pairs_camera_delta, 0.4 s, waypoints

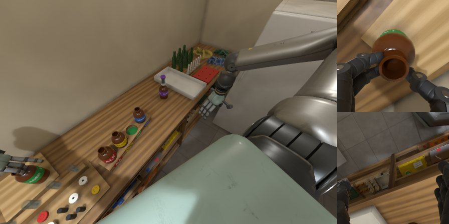R 268 -15 713, 1 61 79, -85 42 -31, 126, tips 0 -75 145, 23 74 147, 0 74 147, -23 74 147. L -749 286 581, 0 61 79, -99 10 -8, 30, tips 0 25 145, 23 -22 146, 0 -23 146, -23 -100 131. Base. Camera 1653, 0 -61 -79

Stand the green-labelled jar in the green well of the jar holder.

R: position x=+0 y=+0 z=+0 | L: position x=+2 y=-14 z=-11 rotation rx=+0.0 ry=-0.1 rz=+0.0 grip=-16 thumb thumb_x=+0 thumb_y=-37 thumb_z=-19 index index_x=+0 index_y=+29 index_z=-13 middle middle_x=+0 middle_y=+30 middle_z=-13 ring ring_x=+0 ring_y=+10 ring_z=+8 | base forward=+0 left=+0 turn_left=+0.0
